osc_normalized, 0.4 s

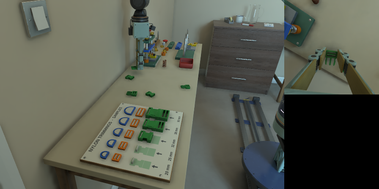R 941 52 56, 0 0 -100, -43 90 0, 40. Camera 605 1148 484, 25 -84 -48, -96 -28 1

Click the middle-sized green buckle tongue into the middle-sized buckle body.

[-0.171, 0.359, 0.064, -0.003, 0.002, -0.076, 0.64]
